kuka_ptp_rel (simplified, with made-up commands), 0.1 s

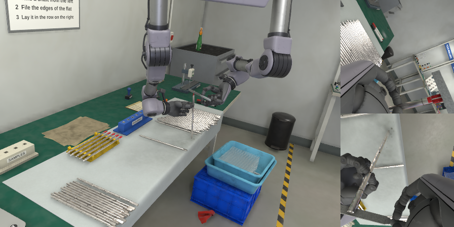R joints -24 -2 107 50 -102 91, 183 -58 255, -14 99 2, -27 -2 -96, 0, tips 15 35 109, 21 53 110, 5 45 62, -12 43 56, -28 40 51. L joints -1 -6 47 91 -73 -26, 249 -59 183, -37 -92 10, -88 38 30, 0, tips 17 -38 108, 21 -54 110, 5 -45 63, -12 -43 56, -28 -40 51. Torso joints 739. Base. Camera -940 415 646, 89 -27 -38, -24 -96 11

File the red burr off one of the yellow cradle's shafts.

R: PTP_REL {A1 0.17, A2 0.08, A3 -0.45, A4 0.33, A5 0.16, A6 0.06}
R: GRIP(0.2)
L: PTP_REL {A1 0.04, A2 0.02, A3 0.03, A4 0.00, A5 -0.01, A6 0.05}
